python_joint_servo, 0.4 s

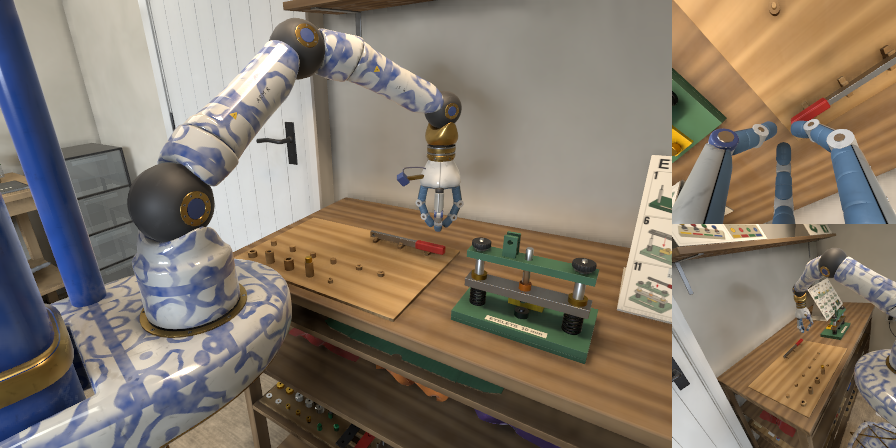R joints -15 50 -34 77 29 61 -58, 614 -53 109, 0 0 -100, 82 57 0, 20, tips 0 -18 146, 16 9 146, -16 9 146. Torso joints 534. Base. Camera -104 -559 464, 59 72 -38, 76 -65 -6
arm.servo_j([-0.259, 0.870, -0.591, 1.353, 0.503, 1.068, -1.017])
arm.gripper.move(0.020)
arm.move_thumb(0.000, -0.018, 0.146)
arm.move_index(0.016, 0.009, 0.146)
arm.move_middle(-0.016, 0.009, 0.146)
torso.move(0.534)
base.move(0.000, 0.000, 0.000)

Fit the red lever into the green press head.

arm.servo_j([-0.364, 1.005, -0.617, 1.244, 0.599, 1.069, -0.596])
arm.gripper.move(0.019)
arm.move_index(0.015, 0.009, 0.146)
